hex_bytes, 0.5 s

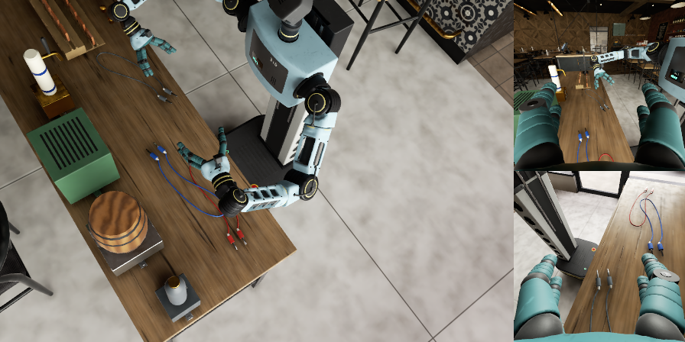R -194 1485 1069, 64 63 -44, -57 0 -82, 112, tips 19 -66 131, 19 66 131, -19 66 131, -19 -66 131. L -19 1278 640, -45 7 89, 89 2 45, 112, tips 19 66 131, 19 -66 131, -19 -66 131, -19 66 131. Base. Camera 1683, 11 91 39, 99 -12 0

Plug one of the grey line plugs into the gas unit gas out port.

7207F58EC80080080047E8008FC8038007118048007118038008F0804800800800800800800000800800800800800800800800800800800800800800800
